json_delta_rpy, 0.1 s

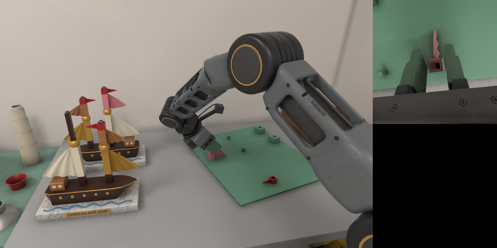R 576 103 840, 15 -67 -73, -98 -21 -1, 27. Base. Camera -105 317 1240, 89 -17 -41, -19 -98 0

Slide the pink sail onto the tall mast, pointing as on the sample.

{"arm": {"grip": 0.14}}
